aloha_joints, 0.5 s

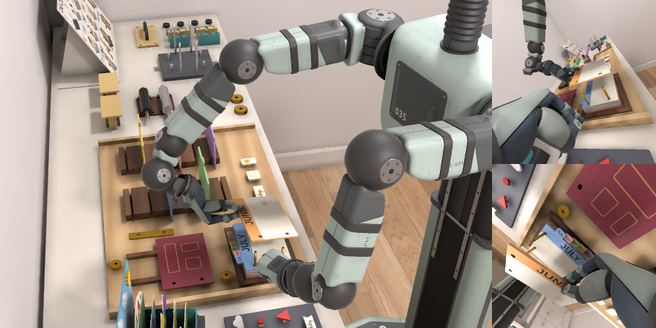R joints 93 11 4 56 -27 -85 41, 413 -187 113, -93 36 -7, 4 -9 -100, 0, tips 12 32 105, 20 42 106, 6 45 105, -8 35 47. L joints 104 -7 -10 92 -65 -1 -56, 423 12 101, -21 -32 -92, -30 92 -25, 0, tips 18 -37 68, 14 -41 105, 5 -36 63, -8 -34 56. Torso joints 814. Base. Camera 905 812 1087, -36 -71 -60, -89 45 1
[1.810, -0.117, -0.174, 1.614, -1.131, -0.014, -0.973, 0.00, 0.018, -0.037, 0.068, 0.014, -0.041, 0.105, 0.005, -0.036, 0.063, -0.008, -0.034, 0.056, 1.624, 0.193, 0.077, 0.975, -0.476, -1.479, 0.711, 0.00, 0.012, 0.032, 0.105, 0.020, 0.042, 0.106, 0.006, 0.045, 0.105, -0.008, 0.035, 0.047, 0.814, 0.000, 0.000, 0.000]

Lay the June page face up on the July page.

[1.809, -0.116, -0.174, 1.612, -1.132, -0.015, -0.972, 0.00, 0.019, -0.037, 0.068, 0.014, -0.040, 0.105, 0.005, -0.036, 0.063, -0.008, -0.034, 0.056, 1.538, 0.185, 0.125, 0.856, -0.367, -1.583, 0.779, 0.00, 0.016, 0.045, 0.100, 0.019, 0.039, 0.104, 0.005, 0.040, 0.102, -0.008, 0.036, 0.047, 0.814, 0.000, 0.000, 0.000]
